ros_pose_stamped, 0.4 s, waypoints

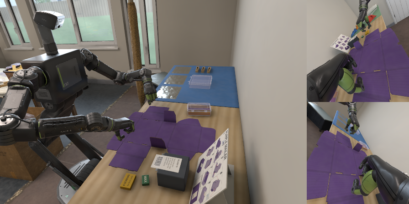R 504 -152 89, 17 22 -96, 43 86 27, 21, tips 17 22 106, 17 72 108, 6 43 74, -10 40 66, -21 39 59. L 507 168 89, 17 -21 -96, -42 87 -27, 21, tips 17 -22 107, 17 -72 108, 6 -44 74, -10 -41 66, -21 -39 60. Base. Camera 904 -820 658, -31 83 -46, 95 31 -8
right_pose: {position: {x: 0.5038, y: -0.1517, z: 0.0887}, orientation: {x: 0.230, y: 0.963, z: 0.128, w: 0.060}}
right_gripper: {position: 0.0212}
right_thumb: {thumb_x: 0.0166, thumb_y: 0.0216, thumb_z: 0.1065}
right_index: {index_x: 0.0165, index_y: 0.0723, index_z: 0.1079}
right_middle: {middle_x: 0.0063, middle_y: 0.0433, middle_z: 0.0741}
right_ring: {ring_x: -0.0096, ring_y: 0.0402, ring_z: 0.0657}
right_little: {little_x: -0.0211, little_y: 0.0389, little_z: 0.0594}
left_pose: {position: {x: 0.5072, y: 0.1676, z: 0.0889}, orientation: {x: -0.224, y: 0.965, z: -0.124, w: 0.061}}
left_gripper: {position: 0.0210}
left_thumb: {thumb_x: 0.0166, thumb_y: -0.0217, thumb_z: 0.1068}
left_index: {index_x: 0.0166, index_y: -0.0719, index_z: 0.1079}
left_middle: {middle_x: 0.0064, middle_y: -0.0437, middle_z: 0.0741}
left_ring: {ring_x: -0.0097, ring_y: -0.0406, ring_z: 0.0656}
left_little: {little_x: -0.0210, little_y: -0.0389, little_z: 0.0597}
base: {forward: 0.0000, left: 0.0000, turn_left: 0.000}

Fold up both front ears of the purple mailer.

right_pose: {position: {x: 0.4308, y: -0.1726, z: 0.0507}, orientation: {x: 0.214, y: 0.974, z: 0.075, w: 0.022}}
right_gripper: {position: 0.0255}
right_thumb: {thumb_x: 0.0166, thumb_y: 0.0192, thumb_z: 0.1065}
right_index: {index_x: 0.0168, index_y: 0.0741, index_z: 0.1079}
right_middle: {middle_x: 0.0063, middle_y: 0.0433, middle_z: 0.0745}
right_ring: {ring_x: -0.0097, ring_y: 0.0408, ring_z: 0.0651}
right_little: {little_x: -0.0208, little_y: 0.0389, little_z: 0.0591}
left_pose: {position: {x: 0.4339, y: 0.1906, z: 0.0497}, orientation: {x: -0.208, y: 0.975, z: -0.072, w: 0.026}}
left_gripper: {position: 0.0255}
left_thumb: {thumb_x: 0.0159, thumb_y: -0.0193, thumb_z: 0.1068}
left_index: {index_x: 0.0165, index_y: -0.0745, index_z: 0.1079}
left_middle: {middle_x: 0.0064, middle_y: -0.0440, middle_z: 0.0738}
left_ring: {ring_x: -0.0098, ring_y: -0.0411, ring_z: 0.0649}
left_little: {little_x: -0.0207, little_y: -0.0390, little_z: 0.0597}
